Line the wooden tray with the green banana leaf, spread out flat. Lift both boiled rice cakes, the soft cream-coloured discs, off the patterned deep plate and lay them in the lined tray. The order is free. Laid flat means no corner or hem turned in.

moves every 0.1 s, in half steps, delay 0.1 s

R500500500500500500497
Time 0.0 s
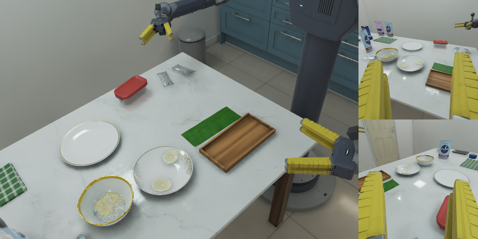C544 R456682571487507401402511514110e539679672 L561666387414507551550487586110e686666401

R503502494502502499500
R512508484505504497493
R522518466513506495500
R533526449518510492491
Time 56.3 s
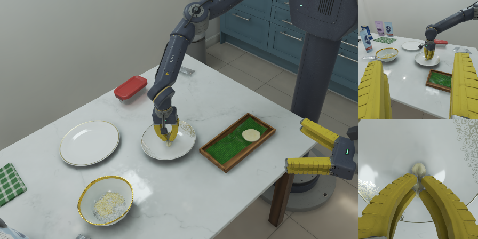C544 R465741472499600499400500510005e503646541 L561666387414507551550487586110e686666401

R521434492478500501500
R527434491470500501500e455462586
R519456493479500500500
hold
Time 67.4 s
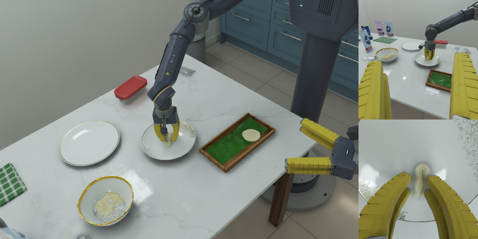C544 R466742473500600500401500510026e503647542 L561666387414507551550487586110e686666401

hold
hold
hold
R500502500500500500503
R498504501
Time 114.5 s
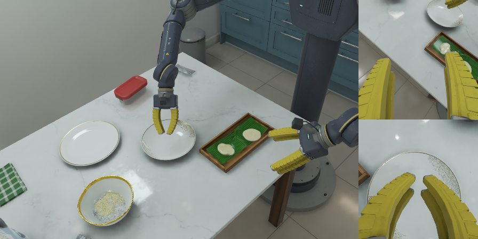C544 R464728465492578437401500514013e490651579 L555695405426563523510477597089e685650395

R500558500
R501554502
R502542499
R500528500
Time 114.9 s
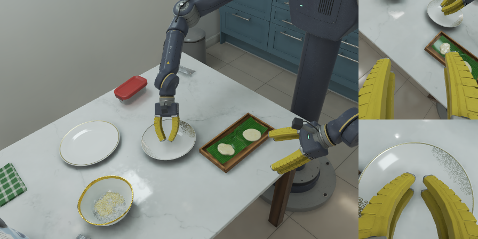C544 R464739465492578437401501513013e493658577 L555695405426563523510477597089e685650395

R500520500
R499510494
R496504486498502501500
R496504472498504501500
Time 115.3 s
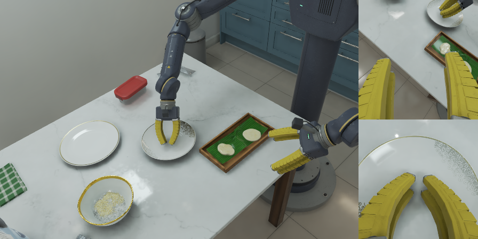C544 R464743465492578437401500514013e494661576 L555695405426563523510477597089e685650395

R497504463498508501500
R496504454496508500500
R495504447494510501500
R493504444494510501500
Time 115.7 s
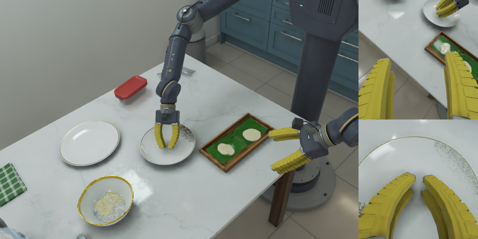C544 R463743458489576436402500518013e496662569 L555695405426563523510477597089e685650395

R496504440494510501500
R496504440494510501500 L499500498
R497504442494510501500
R496504440494510501500
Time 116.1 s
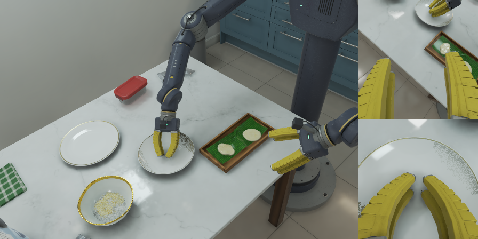C544 R462743447484574434403500524013e501664559 L555695405426563523510477597089e685650395

R496504440494512501500
R493504439495512503500
R494504441495510503500
R494504446494508501500
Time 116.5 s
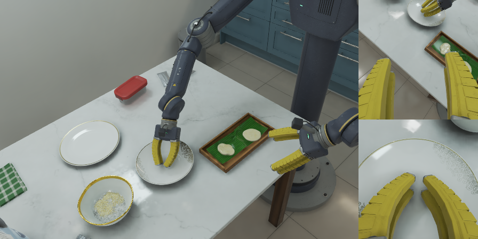C544 R460743435478571433405500531013e508666546 L555695405426563523510477597089e685650395

R496504454494508501500
R497504467497506502500
R500504477497504502500
R500494488
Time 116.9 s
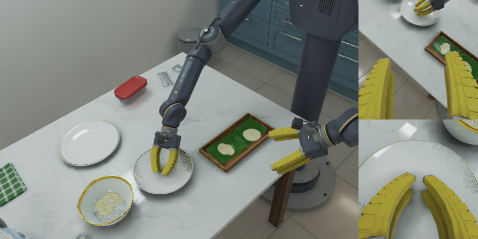C544 R459742426474569432407500536013e518668533 L555695405426563523510477597089e685650395

R502482496500502500503
R505460504
R508444514500500500514
R511438531502498499500
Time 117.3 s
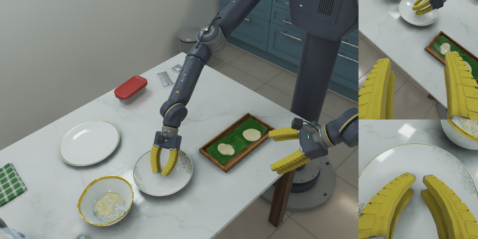C544 R460739425473569432407500537013e515665534 L555695405426563523510477597089e685650395

R519440549505498497519
R526442568509498495500
R532446583510496494512
R534448591513496495500
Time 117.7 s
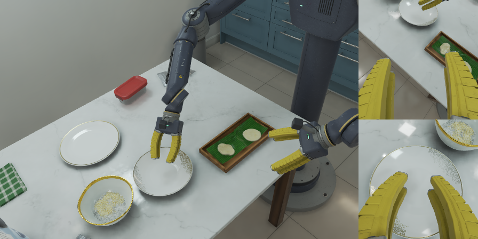C544 R463727434474571434407500537040e500653550 L555695405426563523510477597089e685650395

R536450595513496495513e452434590
R535448593513496495500
R533450594512494493513
R533450594512494493500
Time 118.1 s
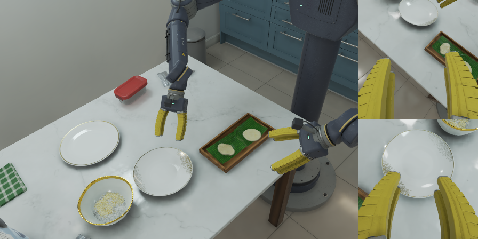C544 R470717453477576440406499535064e490641569 L555695405426563523510477597089e685650395

R533450594513496495507
R533450589513496495500
R531454582513496495500e489440562
R524464565511496496500
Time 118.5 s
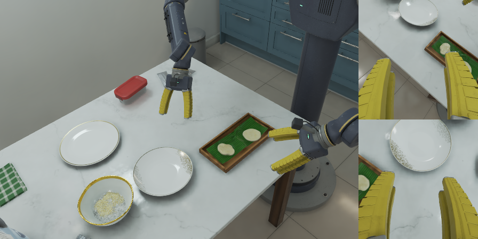C544 R477707471481581445405500532080e486631585 L555695405426563523510477597089e685650395

R518476543
R508490521505498497500
hold
R500498500
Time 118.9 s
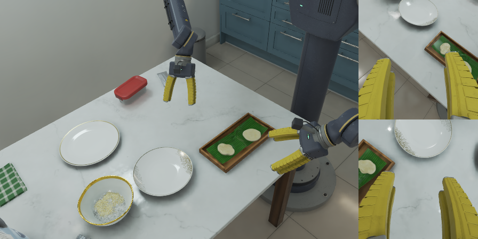C544 R481701481483584449405500531080e485624593 L555695405426563523510477597089e685650395

hold
hold
hold
hold
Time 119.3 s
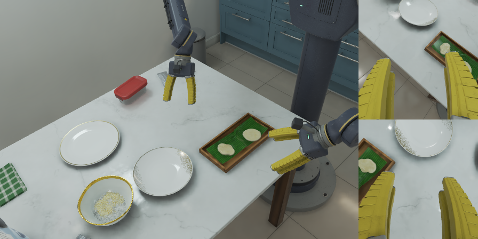C544 R481701481484585450405500530080e485623592 L555695405426563523510477597089e685650395

hold
hold
hold
hold
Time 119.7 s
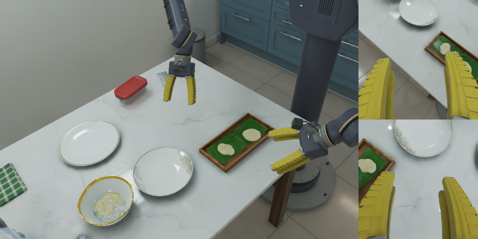C544 R481701481484585450405500530080e485623592 L555695405426563523510477597089e685650395

hold
hold
hold
hold
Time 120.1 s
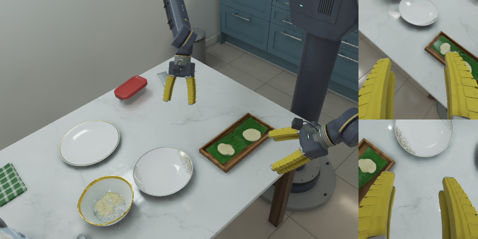C544 R481701481484585450405500530080e485623592 L555695405426563523510477597089e685650395

done
